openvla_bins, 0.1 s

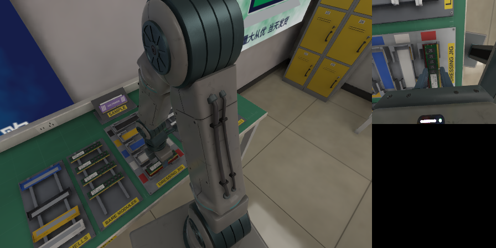R -92 142 710, 4 63 78, 64 58 -51, 30. Base. Camera 674, 0 -65 -76

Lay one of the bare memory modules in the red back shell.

128 128 128 128 128 128 48 128 128 128
